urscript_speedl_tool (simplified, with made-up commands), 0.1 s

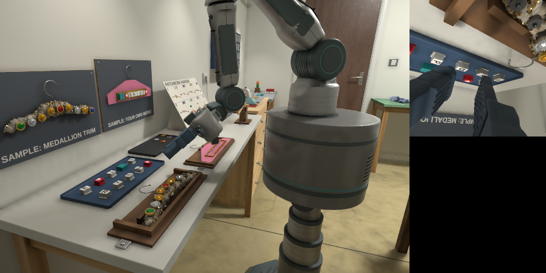R -108 257 689, -74 64 -20, 11 -17 -98, 26. Base. Camera 350, 0 29 96, 100 0 0

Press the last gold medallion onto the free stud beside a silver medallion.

speedl(in_tool([-0.093, -0.219, 0.033, 0.36, -0.07, 0.22]), a=5)
rq_move(182)
set_base([0.000, 0.000, 0.00])
